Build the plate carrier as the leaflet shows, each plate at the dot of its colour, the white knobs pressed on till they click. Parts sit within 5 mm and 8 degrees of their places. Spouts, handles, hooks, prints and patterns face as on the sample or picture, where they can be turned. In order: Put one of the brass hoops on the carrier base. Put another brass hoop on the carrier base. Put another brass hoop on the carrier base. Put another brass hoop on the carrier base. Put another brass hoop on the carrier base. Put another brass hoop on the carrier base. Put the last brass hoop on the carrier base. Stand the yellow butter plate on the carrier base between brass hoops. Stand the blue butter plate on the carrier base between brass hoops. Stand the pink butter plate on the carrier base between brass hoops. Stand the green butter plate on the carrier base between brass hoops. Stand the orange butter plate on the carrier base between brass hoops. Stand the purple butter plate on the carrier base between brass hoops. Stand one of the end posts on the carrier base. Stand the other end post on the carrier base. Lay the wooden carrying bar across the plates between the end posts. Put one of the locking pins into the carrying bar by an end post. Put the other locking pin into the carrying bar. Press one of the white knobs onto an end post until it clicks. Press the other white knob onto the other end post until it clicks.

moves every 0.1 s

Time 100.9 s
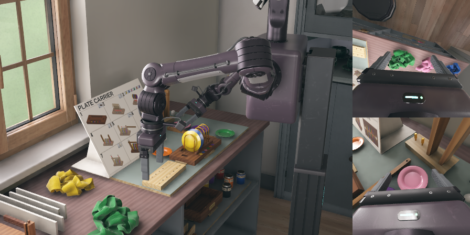C521 R506735834424558472465500594110e601638815 L482678589500600500468500405110e551585571

hold
hold
R500499499
hold
hold
R501499499
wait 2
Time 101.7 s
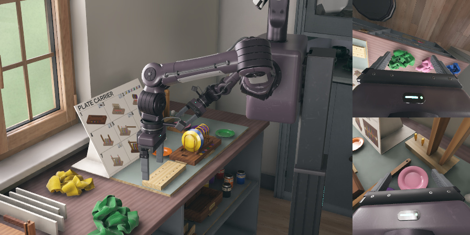C521 R506735834424558472466500594110e601638815 L482678589500600500468500405110e551585571

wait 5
R501502500
R500505501
R500509501
R500512501
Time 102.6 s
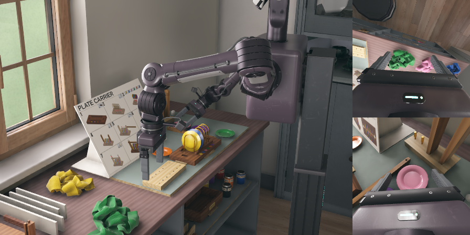C521 R506737834424558472465500594110e599640815 L482678589500600500468500405110e551585571

R501512500
R501509499
R501504499
hold
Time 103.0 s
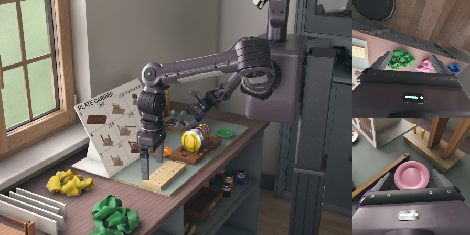C521 R506741834424558472466500594110e597643814 L482678589500600500468500405110e551585571

hold
R501500500500500500478
hold
hold
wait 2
